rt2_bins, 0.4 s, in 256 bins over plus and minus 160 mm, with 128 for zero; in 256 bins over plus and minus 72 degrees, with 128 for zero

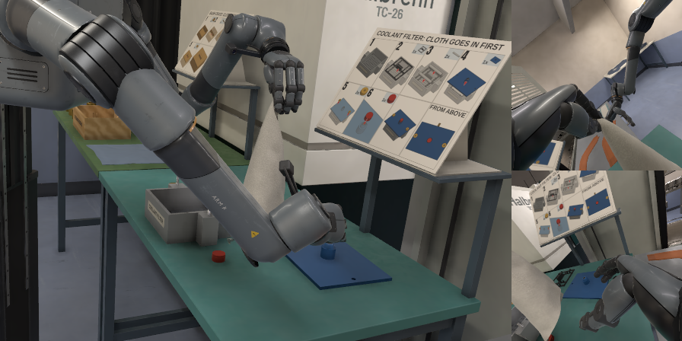R 573 -103 1001, -42 76 -50, 88 48 0, 76, tips 17 0 124, 28 93 125, 6 93 125, -17 93 121. L 498 31 1193, 18 -39 -90, -38 82 -43, 0, tips 14 -43 123, 24 -49 125, 6 -50 126, -13 -48 121. Base. Camera 558 -1060 1366, -9 96 -28, 99 12 10

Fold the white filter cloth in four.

0 128 128 128 128 128 128 52 128 128 128 128 128 128 128 128 128 128 128 128 127 127 128 128 128 99 254 128 128 128 128 128 128 128 128 128 128 128 128 128 128 128
